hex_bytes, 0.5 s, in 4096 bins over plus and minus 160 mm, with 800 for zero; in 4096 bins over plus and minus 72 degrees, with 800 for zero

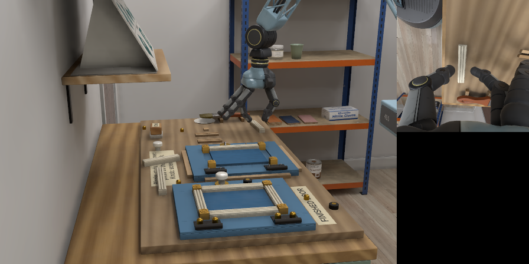R 200 442 1603, -3 100 -1, -98 -3 -21, 35, tips 0 -30 176, 30 123 159, 0 28 178, -30 123 159. Base. Camera 507, 0 30 95, 100 1 0

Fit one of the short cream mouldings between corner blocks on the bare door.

7FD7F2917800800800C64800800800800800800800800800800800800800800800
